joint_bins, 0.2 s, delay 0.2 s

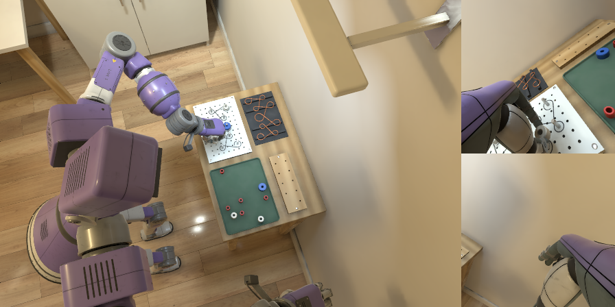R joints 21 117 20 111 102 -61 32, 473 -339 401, 0 0 -100, 100 0 0, 96, tips 15 -12 123, 21 106 124, 4 106 125, -13 107 122. L joints 87 71 -94 134 23 -65 81, 411 222 68, 0 0 -100, -100 -1 0, 9, tips 15 -30 124, 15 -61 125, 7 -45 63, -10 -43 56. Torso joints 432. Base. Camera 333 -258 1298, 9 32 -94, 96 -27 0

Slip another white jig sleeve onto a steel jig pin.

128 128 128 128 128 128 128 255 128 128 128 128 128 128 128 128 128 128 128 128 128 129 128 128 128 129 128 0 128 128 128 128 128 128 128 128 128 128 128 128 128 128 128 128
